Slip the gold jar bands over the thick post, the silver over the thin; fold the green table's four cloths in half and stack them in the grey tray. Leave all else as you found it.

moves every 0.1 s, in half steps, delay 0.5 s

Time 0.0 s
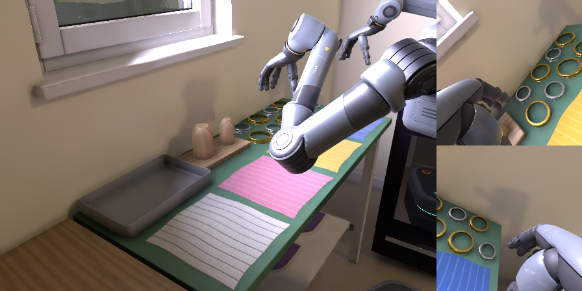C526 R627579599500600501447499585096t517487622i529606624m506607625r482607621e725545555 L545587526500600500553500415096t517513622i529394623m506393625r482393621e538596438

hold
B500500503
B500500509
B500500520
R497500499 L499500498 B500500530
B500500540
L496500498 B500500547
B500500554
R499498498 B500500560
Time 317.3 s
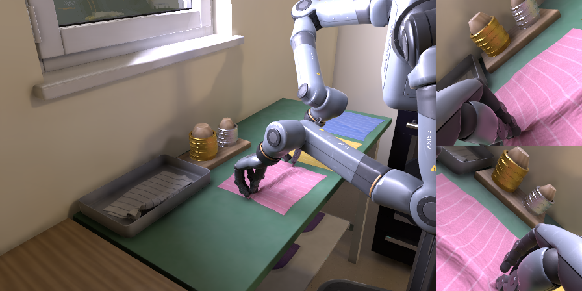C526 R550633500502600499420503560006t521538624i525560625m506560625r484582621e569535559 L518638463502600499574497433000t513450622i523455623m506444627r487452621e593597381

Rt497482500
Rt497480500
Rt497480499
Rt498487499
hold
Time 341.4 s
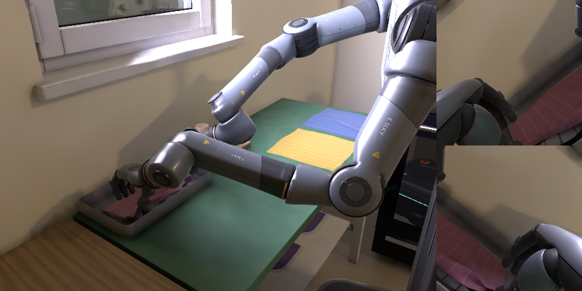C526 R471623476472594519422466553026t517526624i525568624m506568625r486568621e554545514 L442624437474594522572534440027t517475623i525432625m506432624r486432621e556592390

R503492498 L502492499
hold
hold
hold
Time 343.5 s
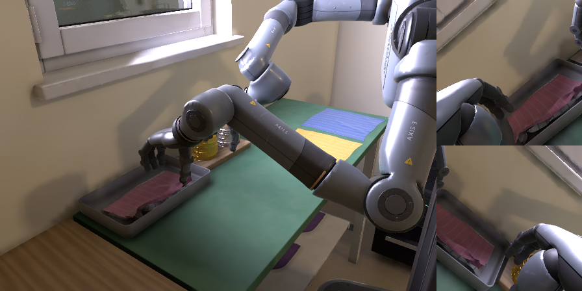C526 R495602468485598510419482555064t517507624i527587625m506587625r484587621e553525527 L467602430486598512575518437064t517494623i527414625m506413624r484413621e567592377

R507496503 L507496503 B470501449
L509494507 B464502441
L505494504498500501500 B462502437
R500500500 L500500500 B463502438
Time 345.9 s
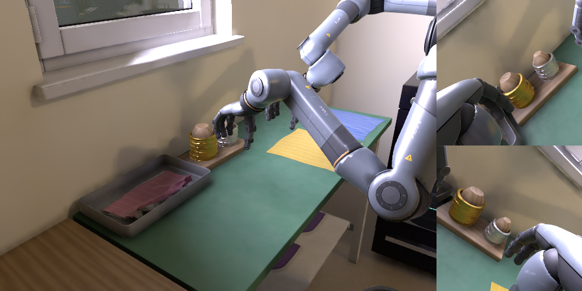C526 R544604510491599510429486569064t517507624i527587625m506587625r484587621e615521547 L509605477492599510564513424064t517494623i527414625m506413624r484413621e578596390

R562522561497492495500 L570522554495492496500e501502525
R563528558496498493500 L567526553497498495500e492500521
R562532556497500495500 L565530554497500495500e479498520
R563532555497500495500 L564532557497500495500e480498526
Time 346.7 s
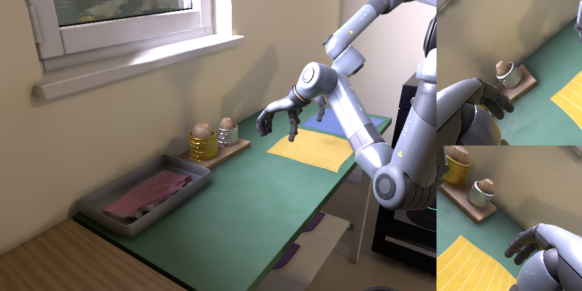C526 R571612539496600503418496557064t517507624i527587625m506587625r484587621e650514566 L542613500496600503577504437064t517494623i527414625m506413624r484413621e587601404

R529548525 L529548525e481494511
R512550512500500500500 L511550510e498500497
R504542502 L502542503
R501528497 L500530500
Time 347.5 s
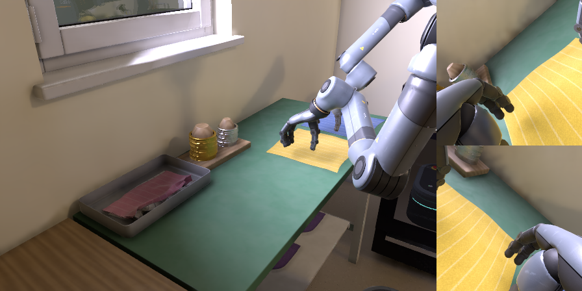C526 R591631555501600499418502557064t517507624i527587625m506587625r484587621e668518568 L561631517501600498577498437064t517494623i527414625m506413624r484413621e579599414

Li499507500m500507500
Li499513500m500511501
Li499512500m500511501
Li499511500m500511500
Li499509500m500511499
hold
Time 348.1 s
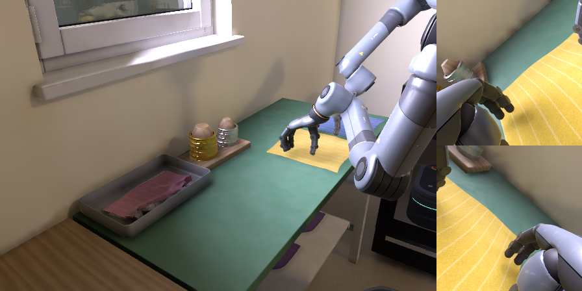C526 R591633555501600499418501557064t517507624i527587625m506587625r484587621e666520569 L562634517501600499577498437064t517494623i527414625m506413624r484413621e579599413

hold
hold
hold
hold
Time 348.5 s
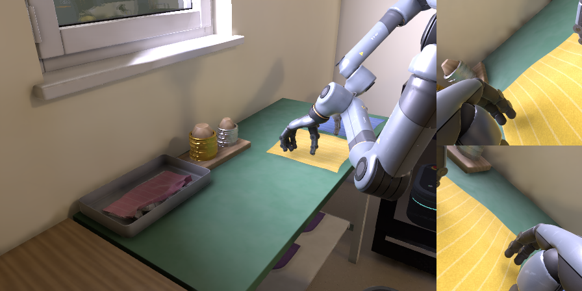C526 R591633555501600499418501557064t517507624i527587625m506587625r484587621e666520569 L562634517501600499577498437051t517494623i526427625m506425625r484413621e579599413

Ri499486500m500488500
Ri499488501m500488501
Ri499488501m500488501
Ri499490500m500488500
Rm500491499
hold
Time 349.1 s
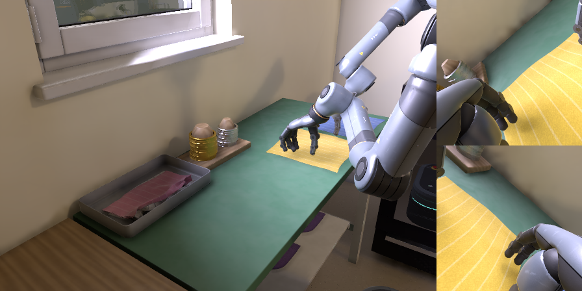C526 R591633555501600499418501557064t517507624i527587625m506587625r484587621e666520569 L562634517501600499577498436043t517494623i525433625m506433624r484413621e579599413

hold
hold
hold
R500506500 L500506500
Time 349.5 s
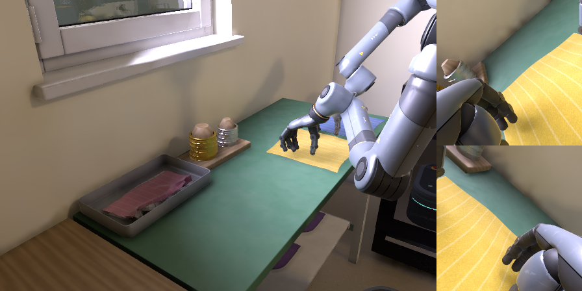C526 R591633555501600499418501557049t517507624i526572626m506573626r484587621e666520569 L562634517501600499577498436043t517494623i525433625m506433624r484413621e579599413

R500512500 L499512498
R498514501499500498500 L499514498
R498512501 L498514501501500502500
R500510500 L498512501
R500508500 L499508498
R500504500502500499500
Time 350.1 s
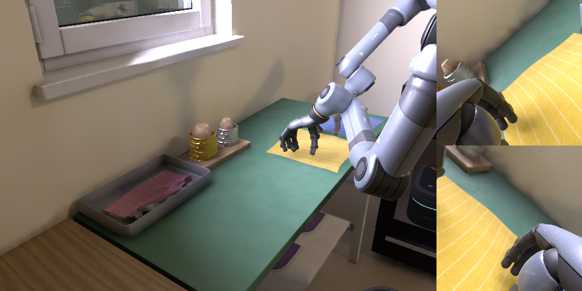C526 R591634555501600499418501557044t517507624i525567625m506567625r484587621e666521569 L562635517501600499577498436043t517494623i525433625m506433624r484413621e579599413

hold
L500500500
hold
R500500500
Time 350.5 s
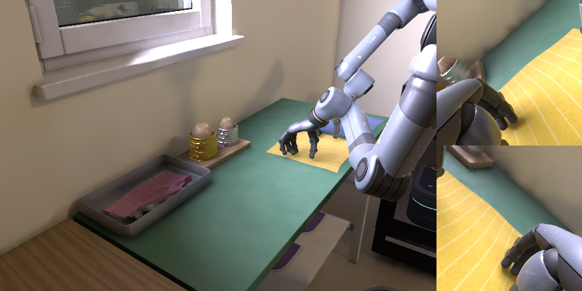C526 R591637555502600498418502557044t517507624i525567625m506567625r484587621e665523569 L561638517501600499577499436043t517494623i525433625m506433624r484413621e580599412

R500502500 L500502500
R500504500 L500504500
R500506500 L500506500
L500506500
R502506499 L500508500
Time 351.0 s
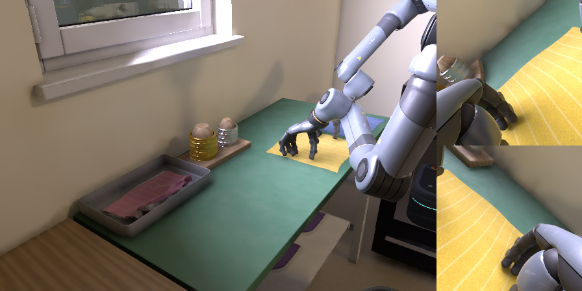C526 R591637555502600499418502557044t517507624i525567625m506567625r484587621e664523569 L561638517501600499577499436043t517494623i525433625m506433624r484413621e580599412

hold
L500508500
hold
hold
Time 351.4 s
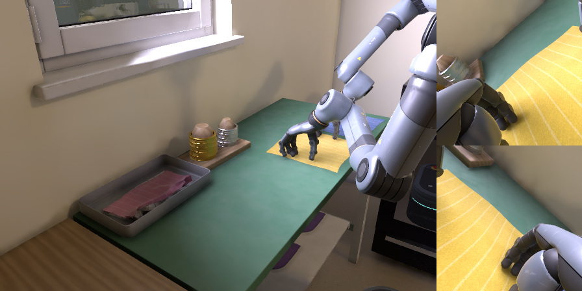C526 R591638556502600499418502557043t517507624i525566625m506566624r484587621e664523569 L561639517500600499577499436043t517494623i525434625m506433624r484413621e580599412

R502508499
hold
R502506499
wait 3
R502506499500500500500 L502508499500500500500
hold
R502506499500500500500 L502508499500500500500
hold
hold
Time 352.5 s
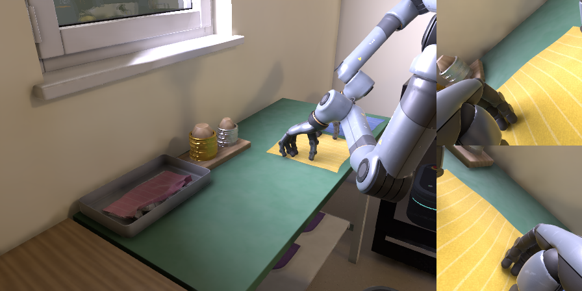C526 R591638555502600500418501557043t517507624i525567625m506566624r484587621e664524569 L561639517500600500577500436043t517494623i525434625m506434624r484413621e580599412

R502508499
hold
hold
hold
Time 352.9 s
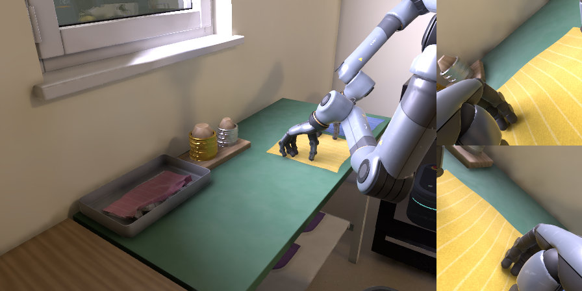C526 R591638555501600500418500557043t517507624i525566625m506566624r484587621e665524569 L561639517499600501577501437043t517493623i525434625m506434624r484413621e580599411

Lt503483500
Ri500502500 Lt503476501
Lt503476501
Lt504476500
Ri500500501 Lt506470497
Ri500499500 L493510504501500502500t506466494
Lt506467493
Lt506470491
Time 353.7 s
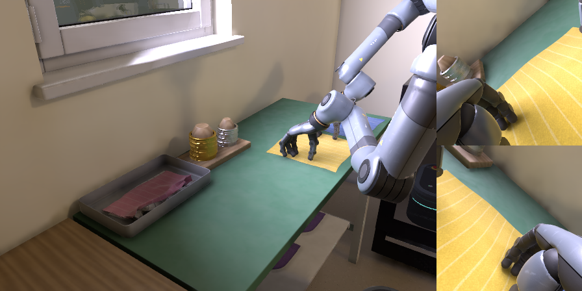C526 R591638555500600501418500557043t517507624i525567625m506567624r484587621e665524569 L562639516500600501577501436037t517487625i525433625m506434624r484413621e580599411

Lt502494497
R502506499 Lt498511503
Lt497515504
Lt498512503
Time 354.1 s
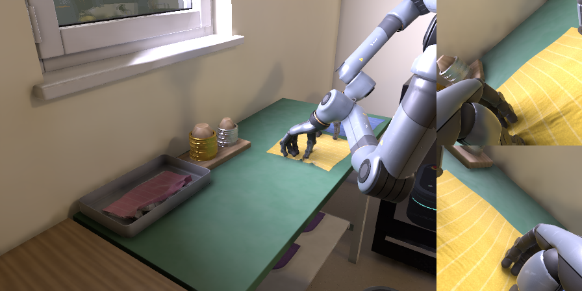C526 R591638555500600501418500557043t517507624i525567625m506567624r484587621e665524569 L562639516500600500577500436015t520465625i525433625m506434624r484413621e580599411

hold
hold
Rt502512500 Lt500504501
Rt504526500
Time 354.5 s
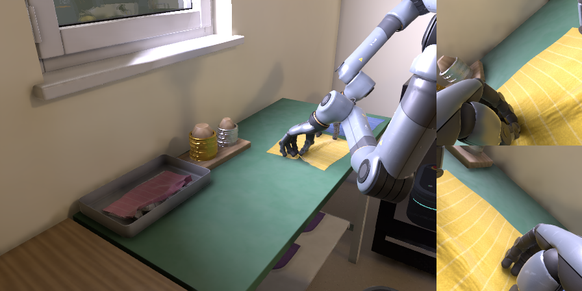C526 R591638555500600500418500557043t517507624i525567624m506566624r484587621e665524569 L561639517499600501577501436003t522455622i525436624m506434624r484413621e580599411

hold
Rt503522499
Rt503518499
R494508506501500502500
hold
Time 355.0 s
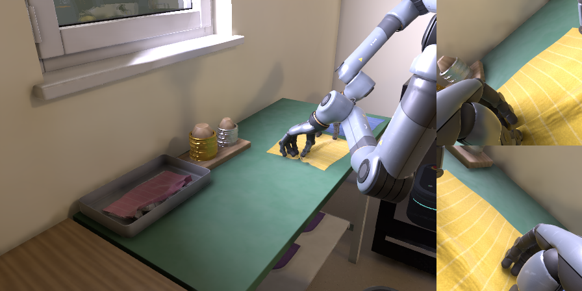C526 R591638556501600500418500557041t517508624i525566624m506566624r484587621e665524569 L561639517499600501577501436009t521461623i525436624m506434624r484413621e580599411

hold
hold
R496504505t498504497i500503500m500503500r501486500 L498502501t494515500i500496500m500498500r501514500
R494500506501502502500t498498496i501508500m500509500r501489500 L498496501t493520500i501494500m500496500
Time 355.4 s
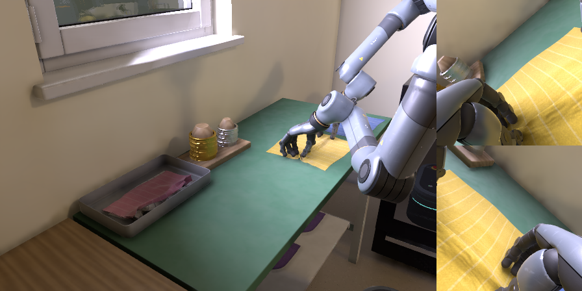C526 R592637555502600499418502557029t518521625i525567625m506567625r484587621e665524569 L562639517499600501577501436011t522462623i525435624m506434624r484413621e580599411

R495492503t497486497i501514500m500514500r500497499 L497490499t493520499i501493500r501514499
R498484501t499480499i502519500m500519500r499509499 L499484498t497509500i500497500
R500486500t500486501r499510500 L502484499t501499500i500500501r500503500
R498490501i501507500m500507500 L502484499t502495501i500502500
R497494502i500501500 L500490500
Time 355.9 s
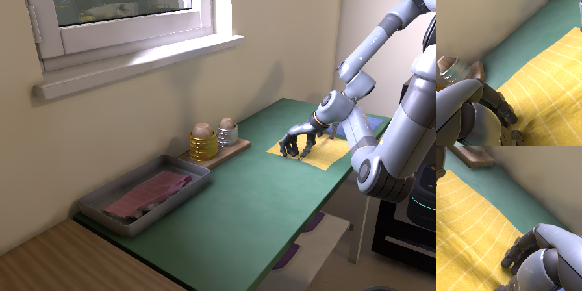C526 R591637555502600500417502556024t519526625i525567625m506567625r484584622e665523569 L562639517499600501577501436014t521464623i525434624m506433624r484416621e580599411

R497498502 L498496501
hold
hold
hold
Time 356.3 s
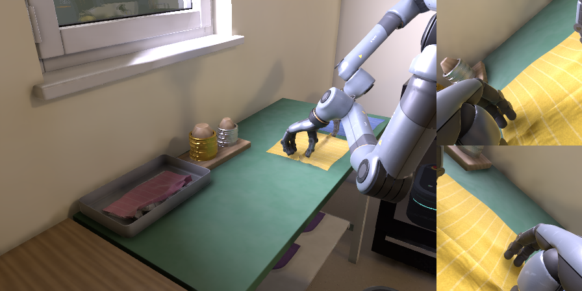C526 R590635555501600500418501557060t516509623i527586625m506586624r484585621e665522569 L561636517499600501577501436035t515481623i526429625m506430624r485430621e580599411

Lt499508500i499505500m500506500
L500500500
hold
Li500502500
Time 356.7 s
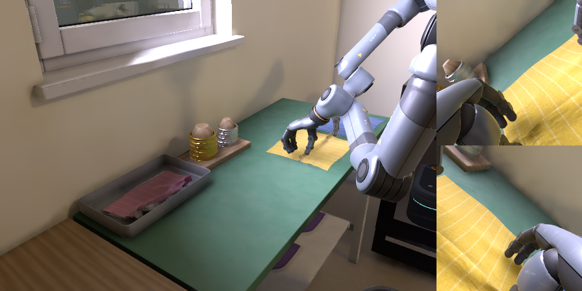C526 R590634556501600500418501557064t516506624i527587625m506588625r484587621e665522569 L561635517499600501577501436030t516477624i526430624m506430624r485430621e580599412

hold
hold
hold
hold
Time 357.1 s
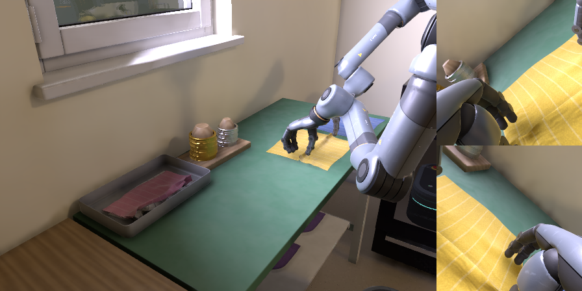C526 R590634556501600500418501557064t516506624i527587625m506588625r484587621e666522569 L561635517499600501577501436031t516482624i525434625m506434624r485430621e580599412

hold
Rt501503500i499486500m500487500
Ri499489501m500489501
Rt501503500i499489501m500489501
Ri499489500m500489500
Ri499488499m500488499
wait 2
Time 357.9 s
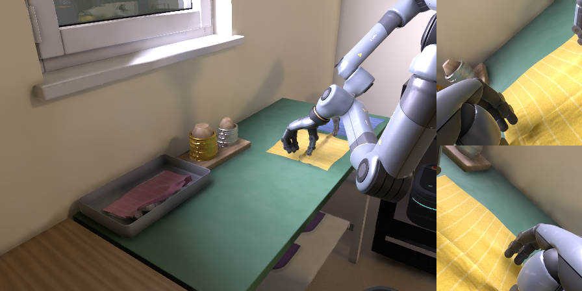C526 R590634556501600500418501557061t516507624i527584625m506585625r484587621e666522569 L561635517499600501577501436032t515485624i525436625m506436624r485430621e580599412

Ri500499500m500498500
hold
hold
hold
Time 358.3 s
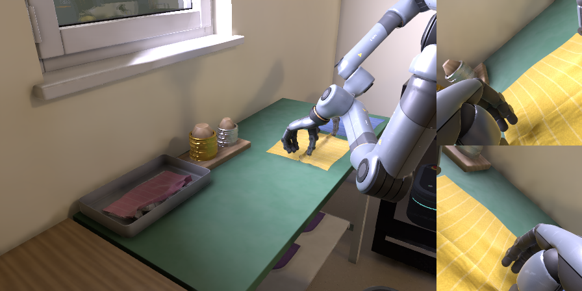C526 R590634556501600500418501557042t517510624i525568625m506569625r484587621e666522569 L561635517499600501577501436032t515485624i525436625m506436624r485430621e580599412

hold
R500502500 L498504501
R498506501497500499500 L498510504
R498510501 L496512505499500498500
R500510500499498498500 L496512505
R500508500 L495510503
R500504500 L497506502
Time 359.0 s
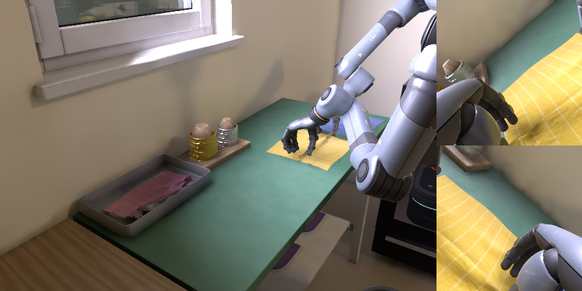C526 R590634556501600500418501557037t517510624i525564625m506564625r484587621e665522569 L561635517499600501577501436032t515485624i525436625m506436624r485430621e580599412

hold
hold
L502502499
R500504500 L502504499
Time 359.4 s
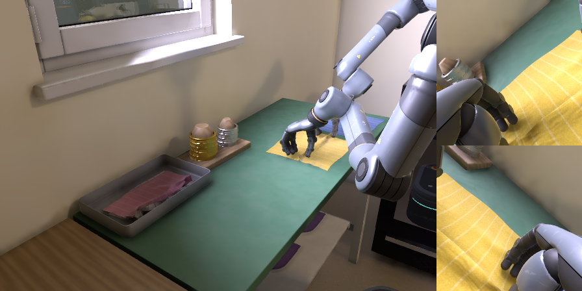C526 R590636556502600498418502557037t517510624i525564625m506564625r484587621e665522569 L560637518500600500577500436032t515485624i525436625m506436624r485430621e580599412

R500506500 L500506500
R500506500 L500506500
R500506500 L500506500
R502506499 L500508500
hold
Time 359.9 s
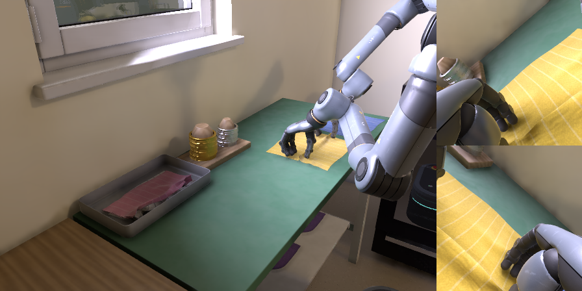C526 R590637556502600499417502556037t517510624i525564625m506564625r484587621e664523569 L560638518500600500577500436032t515485624i525436625m506436624r485430621e580599413

L500508500497500499500
hold
hold
hold
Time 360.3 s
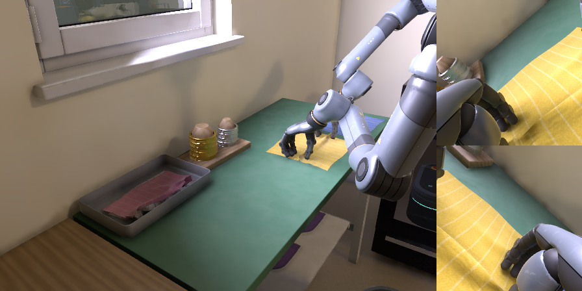C526 R590638556502600499418502556037t517510624i525563624m506563624r484587621e664524569 L560639518500600500577500436032t515485624i525436625m506436624r485430621e580599413

hold
R502508499
hold
hold
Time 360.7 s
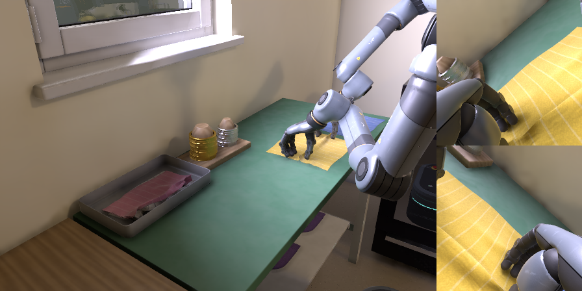C526 R590638556501600499418502557037t517510624i525564624m506563624r484587621e664524569 L560639518500600500577500436032t515485624i525436624m506436624r485430621e580599413

Lt502489500
Lt504479500
Lt504479500
Lt504479499
L497508502t505474496
R500508500 Lt506469493
Lt506469490
Lt504481492
L497506499t500503501
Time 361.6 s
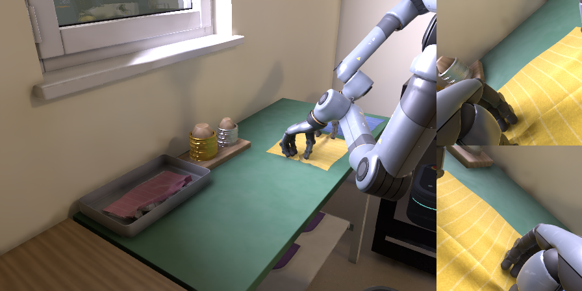C526 R590638556501600499418501557037t517510624i525564625m506564624r484587621e664524569 L561639518500600500577499436027t516479625i525436625m506436624r485430621e580599413

Lt499511503
Lt498512503
Lt498510502
hold
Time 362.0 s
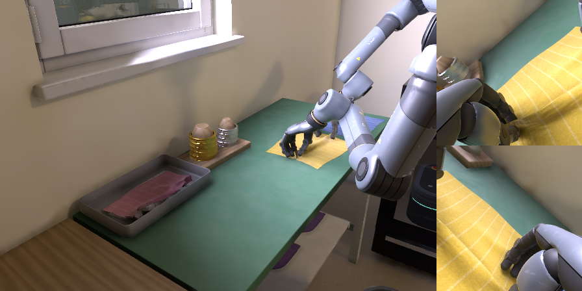C526 R590638556501600499418502557037t517510624i525563624m506563624r484587621e664524569 L560639518500600499577499436000t520453621i525437624m506436624r485430621e580599413

hold
Rt502513500
Rt503523500
Rt503522500
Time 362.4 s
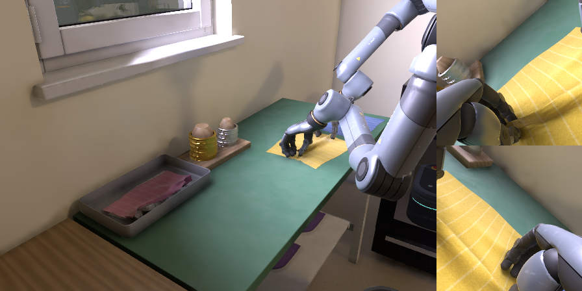C526 R590638556501600499418502557037t517510624i525563624m506563624r484587621e664524569 L560639518500600500577500436006t520459623i525437624m506436624r485430621e580599413

Rt502515500
hold
hold
hold
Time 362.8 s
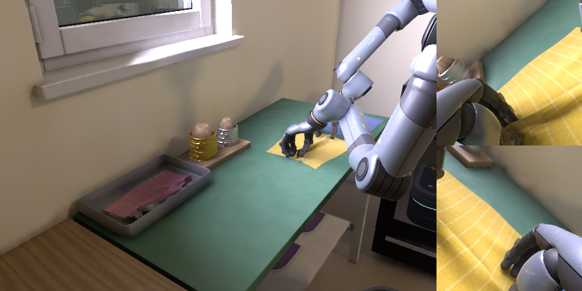C526 R590638556501600499418502557031t518516624i525563624m506563624r484587621e664524569 L560639518500600500577500436009t519463623i525437624m506436624r485430621e580599413

Lt500502501
Lt500504501
Lt499505501
Lt499506501
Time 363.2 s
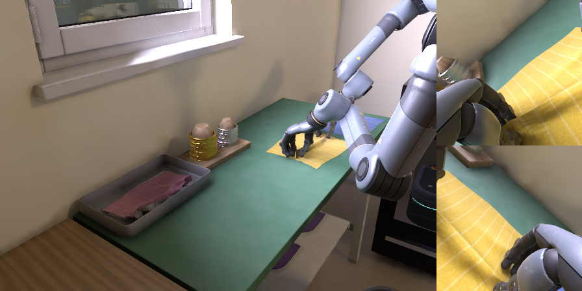C526 R590637556502600498418502556019t520529625i525565625m506564625r484587621e664524569 L560639518500600500577500436010t519463623i525437624m506436624r485430621e580599413

Lt499507501
hold
R498508501t497500498m500501500r502483500 Lt499505501
R498502501t496494498i501506500m500507500r501486500 Lt500502501
R498496501501500502500t496486498i501513500m500514500r501493499 Lt500500501
R500490500t499487499i502517499m500517499 Lt500498500
R500486500t500493500i501509500m500509500r500503500 Lt501496499
R498486501i500501500m500501500 Lt501495498
R498490501 Lt501494498
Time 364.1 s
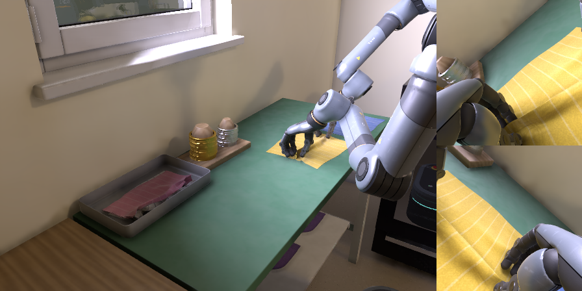C526 R590637556502600498417502556018t518529624i525565625m506564624r485579622e664523569 L560639518500600500577500436012t518466624i525437624m506436624r485430621e580599413

R500496500t501500500 Lt500498499
Rm500499500 Lt500502501
Lt499504502
hold
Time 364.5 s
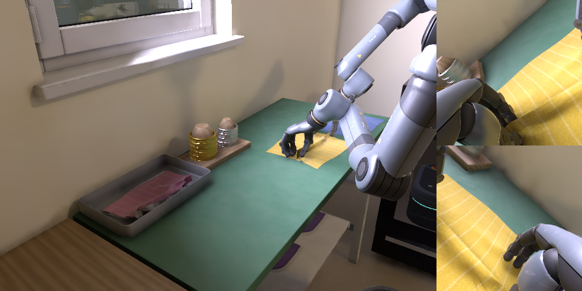C526 R590635556501600499417501556047t516516623i527580624m506580624r485577621e665522569 L560639518500600500577500436011t519464624i525436624m506436624r485430621e580599413

Rt499496500i499493500m500493500
Ri499490500m500490500
Ri499490500m500490500
Rm500494500
hold
Ri500499500
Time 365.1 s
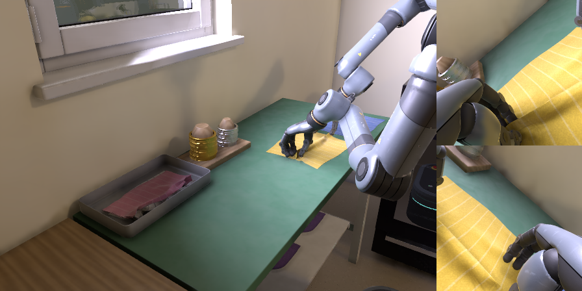C526 R590634556501600499417502556044t517517623i526577625m506577624r485577621e666521569 L560639518500600500577500436008t519462623i525437624m506436624r485430621e580599413

hold
hold
hold
hold
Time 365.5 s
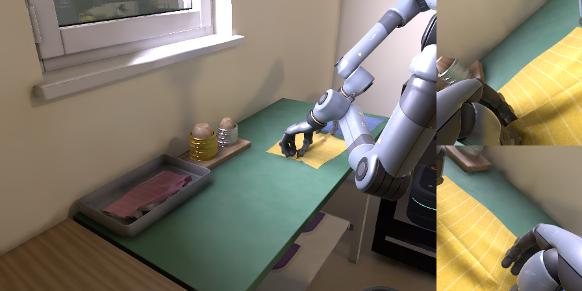C526 R590634556501600499417502556037t516513623i525567625m506567625r485577621e666521569 L560639518500600500577500436008t519461623i525437624m506436624r485430621e580599413

R500504500
R500508500
R501510497500502500500
R501510497
R501510497501500502500 Lt499503500
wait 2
R500502500
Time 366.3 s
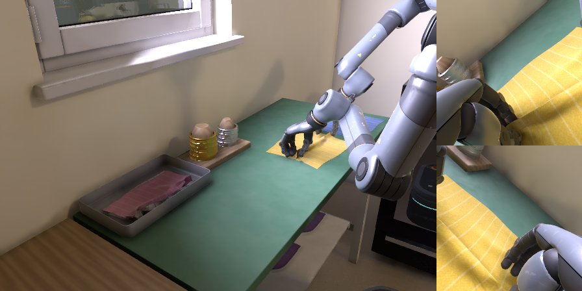C526 R590635556501600499417502556036t516513623i525566625m506566625r485577621e666522569 L560639518500600500577500436008t519461623i525437624m506436624r485430621e580599413

hold
hold
hold
R500502500
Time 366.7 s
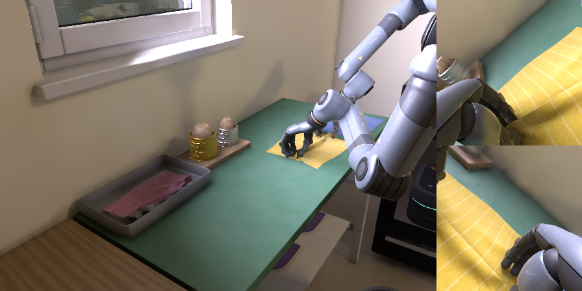C526 R590637556500600499418501557036t516513623i525566625m506566625r485577621e665524569 L560639518500600500577500436009t519462623i525437624m506436624r485430621e580599413

R500504500
R500506500
R500506500
R500508500
hold
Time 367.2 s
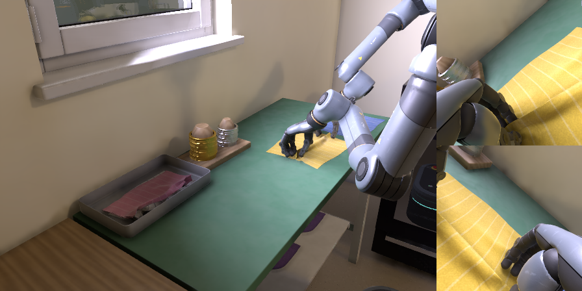C526 R590637556500600499418501557036t516513623i525566625m506566625r485577621e665524569 L560639518500600500577500436009t519463623i525437624m506436624r485430621e580599413

R502506499
hold
hold
hold
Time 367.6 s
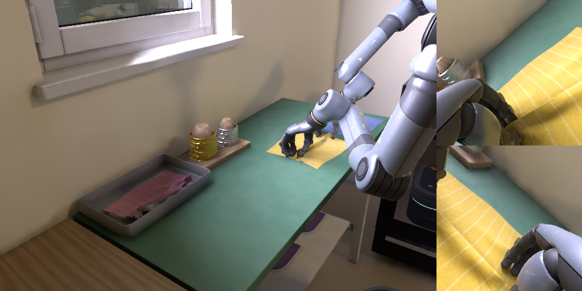C526 R590638556500600500418500557036t516513623i525565625m506565624r485577621e665524569 L560639518500600500577500436010t519463623i525437624m506436624r485430621e580599413

hold
Rt503521500
Rt503520501
Rt503521500
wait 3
Rt503513498
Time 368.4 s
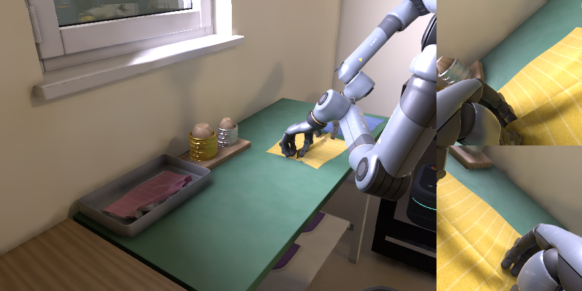C526 R590638556500600500418500557033t516515624i525565624m506565624r485577621e665525569 L560639518500600500577500436010t519463623i525437624m506436624r485430621e580599413

hold
hold
R494506506
R494504506500500500500
